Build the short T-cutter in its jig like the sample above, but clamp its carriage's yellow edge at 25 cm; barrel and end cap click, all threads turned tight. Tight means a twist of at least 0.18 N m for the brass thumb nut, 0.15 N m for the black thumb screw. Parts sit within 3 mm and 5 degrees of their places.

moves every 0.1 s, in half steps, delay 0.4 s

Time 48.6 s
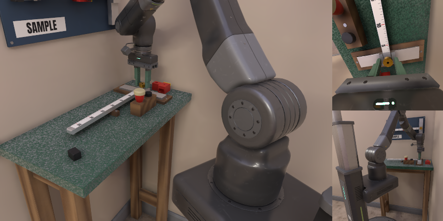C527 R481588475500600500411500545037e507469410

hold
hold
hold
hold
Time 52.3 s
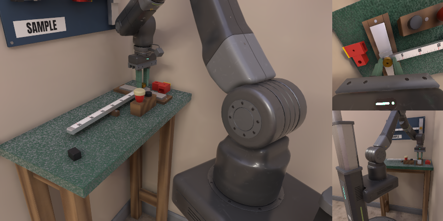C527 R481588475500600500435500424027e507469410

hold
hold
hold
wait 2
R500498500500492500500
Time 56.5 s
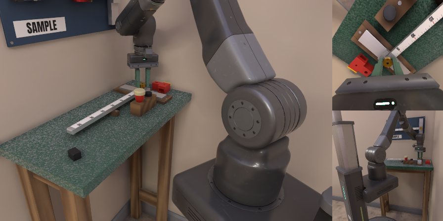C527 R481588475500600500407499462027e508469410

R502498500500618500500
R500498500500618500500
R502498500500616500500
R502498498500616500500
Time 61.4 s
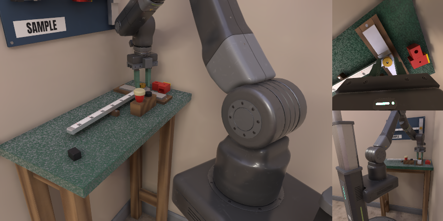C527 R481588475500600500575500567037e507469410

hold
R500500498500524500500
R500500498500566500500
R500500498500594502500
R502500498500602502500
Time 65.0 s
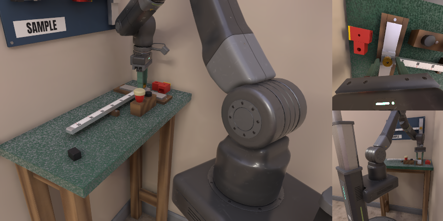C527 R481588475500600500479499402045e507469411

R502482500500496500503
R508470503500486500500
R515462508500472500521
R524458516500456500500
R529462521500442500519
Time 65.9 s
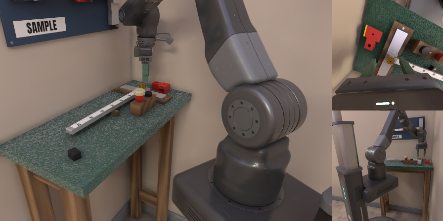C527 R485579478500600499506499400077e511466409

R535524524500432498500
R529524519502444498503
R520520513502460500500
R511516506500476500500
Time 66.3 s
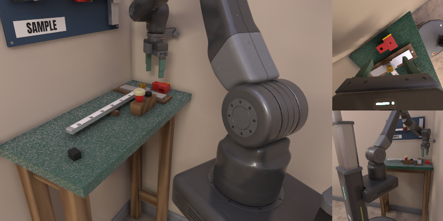C527 R493578485500600500561500421085e515466411

R506508503500488500500
R502502500
R500498498
hold
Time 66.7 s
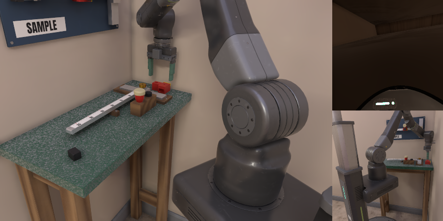C527 R499583489500600500586500449088e517469416

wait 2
R500506498
R500514498
R498526498
R498536498500502500500
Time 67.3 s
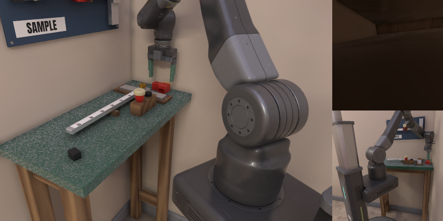C527 R499584489500600500588500452088e517470417

R500538498
R502534498
R500524498
R500514498
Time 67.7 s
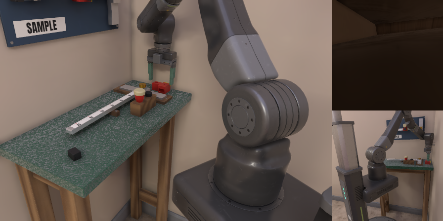C527 R499589489500600500588500452088e516471418

R500506498
hold
hold
R500498498500500500469
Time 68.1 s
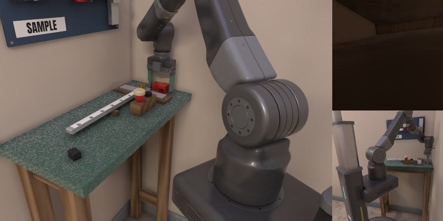C527 R499595489500600500587500452088e514475422

hold
hold
hold
hold
hold
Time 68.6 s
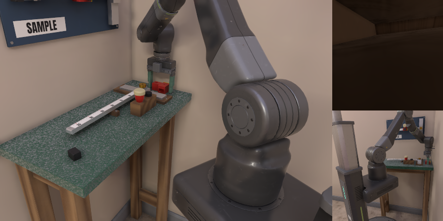C527 R499596489500600500587500452088e514475422

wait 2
R500488498
R500476498
R497458491
R491444482
R476430462
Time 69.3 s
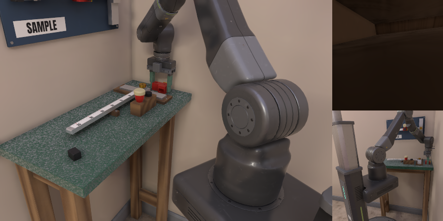C527 R499596489500600500587500452068e514475422

R462422442
R449428421
R439444410
R434464403
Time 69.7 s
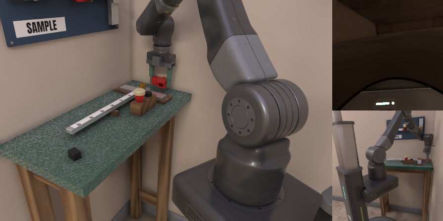C527 R498588488500600500587500451068e515470418

R434480401498498500500
R434492401
R434496401
R436498401
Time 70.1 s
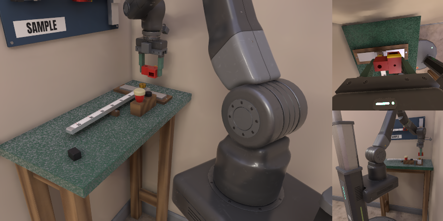C527 R487573472500600501587500451068e515460402

R436498401
R434500401
R434500401
R436498401
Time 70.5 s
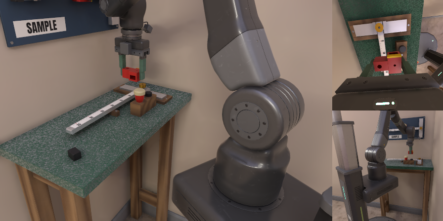C527 R472570450501600500588500452068e512455388

R436498401500498502500
R436500401
R436504403
R436518403
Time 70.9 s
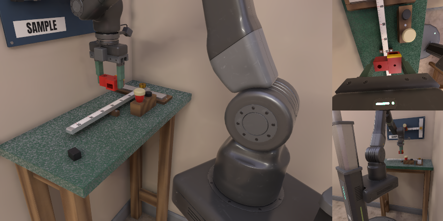C527 R457571428501600500588499452068e508453377

R437534407
R445554421
R457568437
R474568460
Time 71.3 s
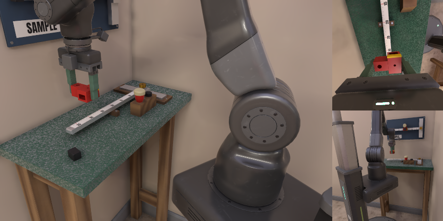C527 R443571406500600501588500453068e503453368

R489560480
R497542491
R500524498
R502510500
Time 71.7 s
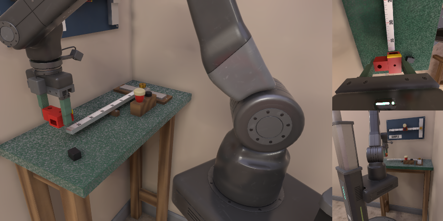C527 R430582388501600501588500453068e491459361

hold
hold
hold
hold
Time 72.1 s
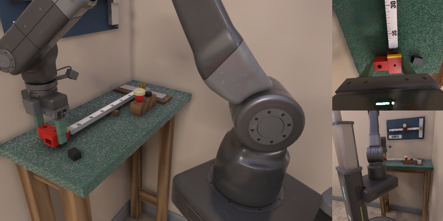C527 R428593385500600500588500453068e484464361

hold
R504498503
hold
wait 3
R504498503
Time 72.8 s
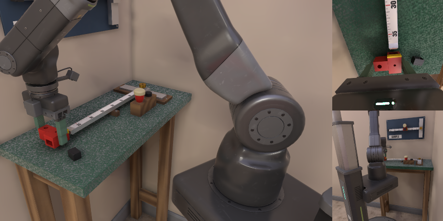C527 R428593385500600500588500453068e484464361

R505498507
R509498509
R510498514
R513498518
R516498525
R519498533
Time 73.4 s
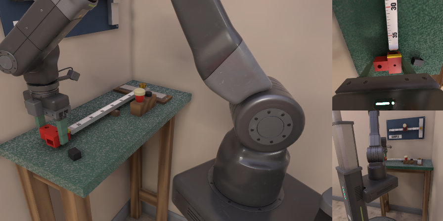C527 R429593386500600500588500453068e484464362

R522498542
R527498547
R531498551
R530498553
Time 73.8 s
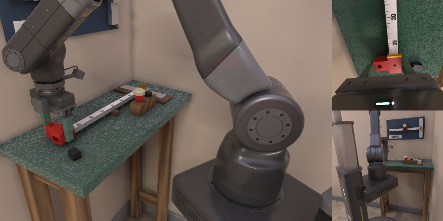C527 R431593390500600500588500453068e485464364

R530498555
R530498555
R531498551
R527498547
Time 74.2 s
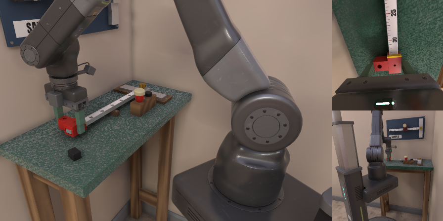C527 R437593400500600500588500453068e487463370

R521498534
R513498520
R507498509
hold
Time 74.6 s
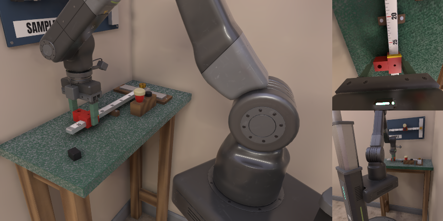C527 R443593412500600500588500453068e490463376

hold
R502498498
hold
hold
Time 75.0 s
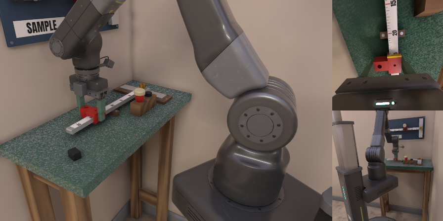C527 R446593418500600500588500453068e491463379

R502498498
hold
hold
R502498498500498500519
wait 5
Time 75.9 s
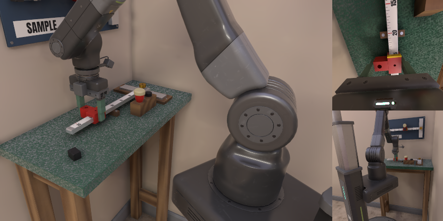C527 R446593418500600500589500454068e491463379

hold
hold
R504490501
R504478499
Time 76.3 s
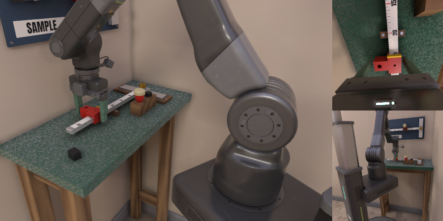C527 R446593418500600500589500454087e491463379

R502460498
R504446501500500500497
R515432508
R531424521
R551432536
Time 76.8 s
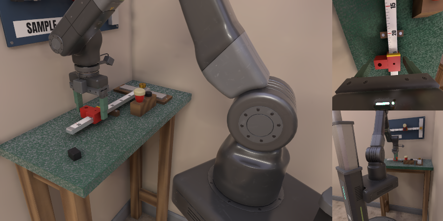C527 R446590418500600500589500454087e492462379

R569446549
R584466559500502500460
R593484565500502500460
R595500567500500500480
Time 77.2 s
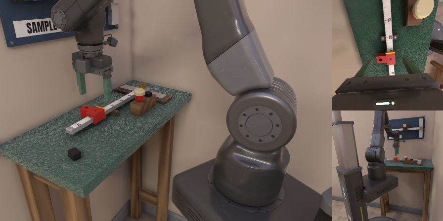C527 R450575421500600500589500454084e502456376

R593510567
R584522561
R571528551
R549526536
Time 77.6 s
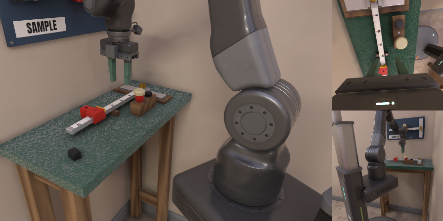C527 R469569434499600500588500453043e513451379

R531520519
R515510508
hold
hold
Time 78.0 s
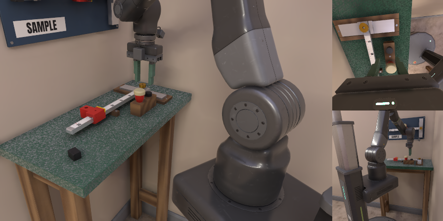C527 R486574447499600499588500453043e518452386

hold
hold
hold
R500500498
hold
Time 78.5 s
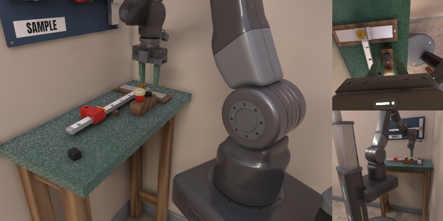C527 R488576449500600500588500453043e518453389

hold
R500498498
hold
R500500498
R500508498
R500518498500498500500
R500530498
R501538496
R500532498
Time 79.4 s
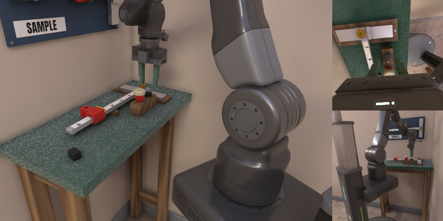C527 R488576449500600500588500453043e518453389

R502520498
R502508498
hold
hold
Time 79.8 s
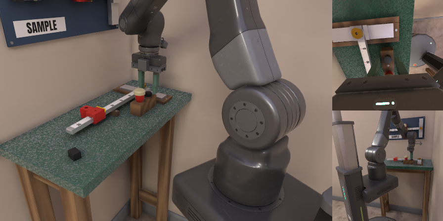C527 R488583449500600500589500454043e515456392

R500498498500500500470
hold
hold
hold
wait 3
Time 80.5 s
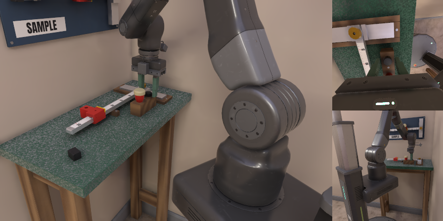C527 R488585449500600500589500454043e514457394

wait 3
R502490498
R502478498
R502460498
R500444498502498500500
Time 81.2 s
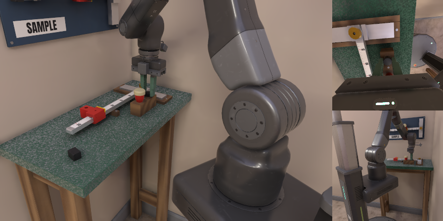C527 R488585449500600500589500454024e514457394

R497438495500486500500
R491440493500472500500
R486454486500452500500
R481470481500434500500
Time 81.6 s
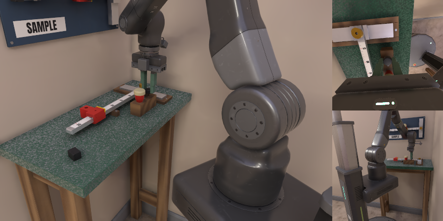C527 R488581449500600500589500454024e516455391

R475486478500420500500
R473496476500410500500
R474498474500408500500
R474498474500408500500
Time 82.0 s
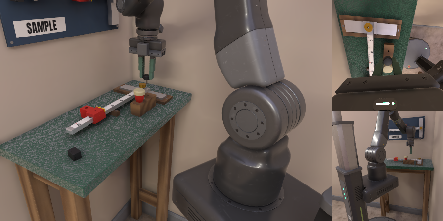C527 R486568447500600500597500475024e521451384

R473498476500408500500
R473500476500408500500
R472500473500408500500
R474498474500408500500
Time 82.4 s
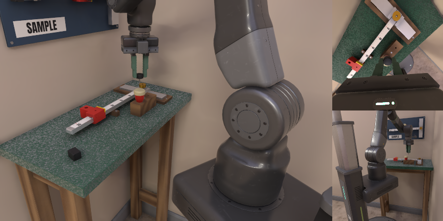C527 R480567442500600500592500540024e520450381

R473498476500408500500
R473498476500408502500
R473500476500408502500
R474500474500408500500
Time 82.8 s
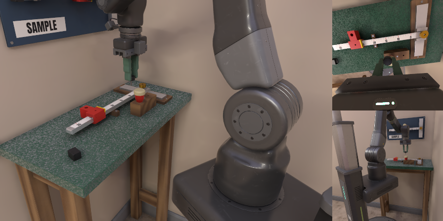C527 R474567436500600500544500590024e517450379

R474498474500408500500
R473498476500406500500
R473500476500406500500
R473500476500408500500
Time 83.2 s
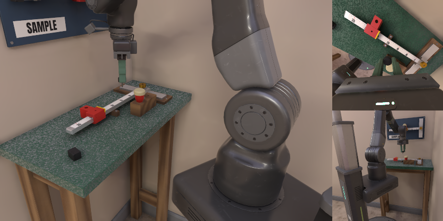C527 R467567431500600500474500597024e515450377

R474500474500408500500
R474504474500408500500
R473516476500408502500
R473530478500410502500
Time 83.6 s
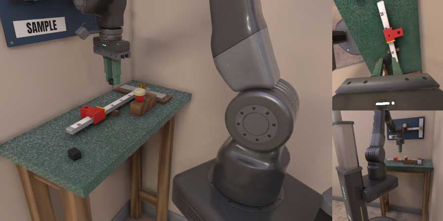C527 R461567426500600500417500555024e513451375

R477540478500418500500
R481544481500432500500
R486536486500452502500
R493524493500470502500
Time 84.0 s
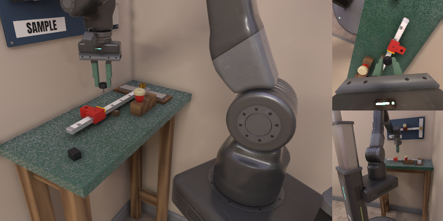C527 R455569420500600500401500488024e509452373

R499510496500486500500
R502502498500496500500
hold
hold
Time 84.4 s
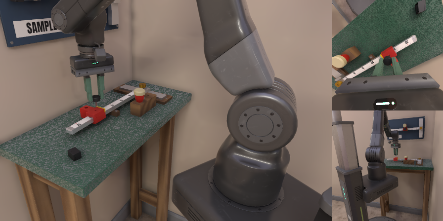C527 R450578416500600500420500440024e502455374

hold
hold
hold
R504498501
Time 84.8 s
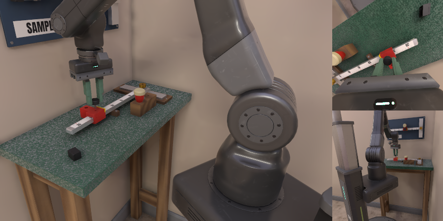C527 R449579416500600500424500435024e501456374

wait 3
R500500498
R498504498
R500506498
R502508500
R502508500
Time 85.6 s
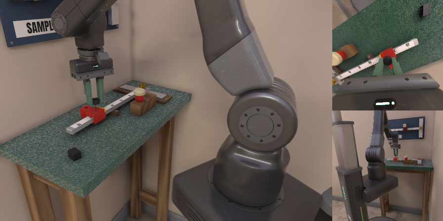C527 R450579416500600500424500435024e501456374

R502508498
R502508498
R502508500
R502506500
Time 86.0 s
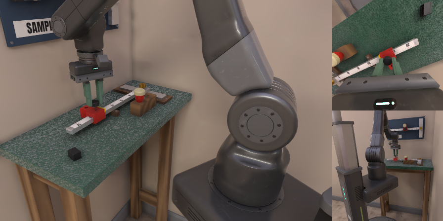C527 R449581416500600500424500435024e500456375

hold
hold
R502500498500548500500
R503500496500596500500
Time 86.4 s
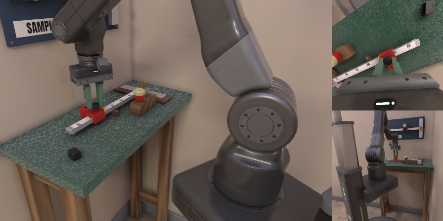C527 R449583416500600500424500435024e499457375

R503500496500610500500
R502500498500612500500
R502500498500612500500
R502500500500612500500
R502500500500612500500
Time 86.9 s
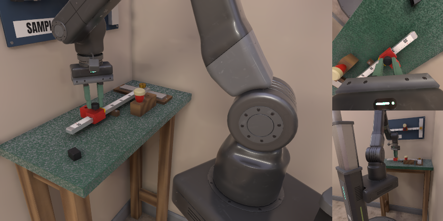C527 R449583416500600500406500466024e499457375

R502500500500614500500
R502500500500614500500
R500500500500612500500
R500500500500612502500
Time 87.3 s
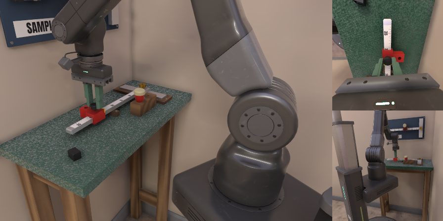C527 R449583415500600500413500549024e499457375

R500500500502612502500
R502500500500612500500
R500500502500612500500
R502500502500614500500
